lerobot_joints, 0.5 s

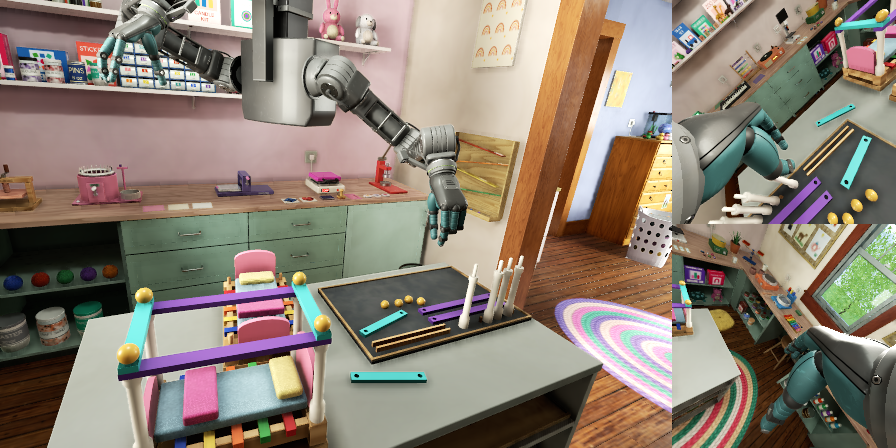R joints 112 15 -91 92 -105 86 -102, 544 49 516, 0 0 -100, 100 0 0, 96, tips 15 -12 123, 21 106 124, 4 106 125, -13 107 122. L joints -43 35 58 112 43 -68 20, 263 696 229, 0 0 -100, -71 -71 0, 9, tips 15 -30 124, 15 -64 126, 6 -44 74, -10 -40 66. Torso joints 604. Base. Camera 1006 909 507, -79 -51 -34, -56 82 6
{"right_j1.pos": 112.0, "right_j2.pos": 15.0, "right_j3.pos": -91.1, "right_j4.pos": 92.5, "right_j5.pos": -104.6, "right_j6.pos": 85.7, "right_j7.pos": -101.9, "right_grip.pos": 100, "right_thumb_x.pos": 14.9, "right_thumb_y.pos": -12.0, "right_thumb_z.pos": 123.1, "right_index_x.pos": 21.1, "right_index_y.pos": 105.6, "right_index_z.pos": 124.2, "right_middle_x.pos": 3.9, "right_middle_y.pos": 106.3, "right_middle_z.pos": 125.3, "right_ring_x.pos": -12.6, "right_ring_y.pos": 106.7, "right_ring_z.pos": 121.6, "left_j1.pos": -43.3, "left_j2.pos": 35.0, "left_j3.pos": 58.4, "left_j4.pos": 112.0, "left_j5.pos": 43.4, "left_j6.pos": -67.6, "left_j7.pos": 19.7, "left_grip.pos": 9, "left_thumb_x.pos": 14.9, "left_thumb_y.pos": -30.1, "left_thumb_z.pos": 124.0, "left_index_x.pos": 15.3, "left_index_y.pos": -64.2, "left_index_z.pos": 125.6, "left_middle_x.pos": 6.1, "left_middle_y.pos": -43.5, "left_middle_z.pos": 74.2, "left_ring_x.pos": -9.8, "left_ring_y.pos": -40.4, "left_ring_z.pos": 66.0, "t1.pos": 604.2, "forward.pos": 0.0, "left.pos": 0.0, "turn_left.pos": 0.0}

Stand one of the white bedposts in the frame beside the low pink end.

{"right_j1.pos": 112.1, "right_j2.pos": 15.0, "right_j3.pos": -91.0, "right_j4.pos": 92.4, "right_j5.pos": -104.6, "right_j6.pos": 85.8, "right_j7.pos": -102.0, "right_grip.pos": 100, "right_thumb_x.pos": 14.9, "right_thumb_y.pos": -12.0, "right_thumb_z.pos": 123.1, "right_index_x.pos": 21.1, "right_index_y.pos": 105.6, "right_index_z.pos": 124.2, "right_middle_x.pos": 3.9, "right_middle_y.pos": 106.3, "right_middle_z.pos": 125.3, "right_ring_x.pos": -12.6, "right_ring_y.pos": 106.7, "right_ring_z.pos": 121.6, "left_j1.pos": -43.3, "left_j2.pos": 37.8, "left_j3.pos": 63.2, "left_j4.pos": 96.0, "left_j5.pos": 52.8, "left_j6.pos": -61.9, "left_j7.pos": 3.7, "left_grip.pos": 9, "left_thumb_x.pos": 15.0, "left_thumb_y.pos": -29.9, "left_thumb_z.pos": 124.0, "left_index_x.pos": 14.7, "left_index_y.pos": -63.6, "left_index_z.pos": 125.5, "left_middle_x.pos": 6.0, "left_middle_y.pos": -43.6, "left_middle_z.pos": 74.4, "left_ring_x.pos": -9.9, "left_ring_y.pos": -40.4, "left_ring_z.pos": 65.6, "t1.pos": 604.1, "forward.pos": 0.0, "left.pos": 0.0, "turn_left.pos": 0.0}
